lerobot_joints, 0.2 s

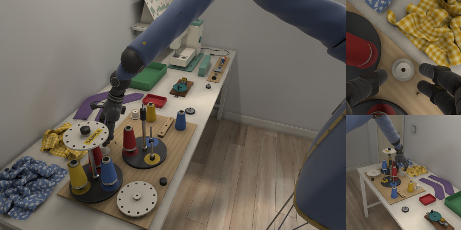R joints 117 -7 -143 85 -20 17 -133, 870 222 844, 20 27 -94, 81 -59 0, 48, tips 0 -36 176, 15 34 178, -15 34 178. Torso joints 626. Base. Camera 223 684 1503, 45 -67 -58, -81 -58 4
{"j1.pos": 116.7, "j2.pos": -7.4, "j3.pos": -142.8, "j4.pos": 84.6, "j5.pos": -19.9, "j6.pos": 16.7, "j7.pos": -132.7, "grip.pos": 31, "thumb_x.pos": 0.0, "thumb_y.pos": -36.1, "thumb_z.pos": 176.5, "index_x.pos": 15.2, "index_y.pos": 33.8, "index_z.pos": 178.4, "middle_x.pos": -15.2, "middle_y.pos": 34.1, "middle_z.pos": 178.3, "t1.pos": 625.7, "forward.pos": 0.0, "left.pos": 0.0, "turn_left.pos": 0.0}

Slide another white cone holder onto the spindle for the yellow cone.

{"j1.pos": 113.8, "j2.pos": -6.1, "j3.pos": -140.0, "j4.pos": 83.4, "j5.pos": -23.4, "j6.pos": 15.5, "j7.pos": -135.8, "grip.pos": 31, "thumb_x.pos": 0.0, "thumb_y.pos": -35.9, "thumb_z.pos": 176.8, "index_x.pos": 15.2, "index_y.pos": 34.2, "index_z.pos": 178.5, "middle_x.pos": -15.2, "middle_y.pos": 34.4, "middle_z.pos": 178.4, "t1.pos": 625.8, "forward.pos": 0.0, "left.pos": 0.1, "turn_left.pos": 0.0}
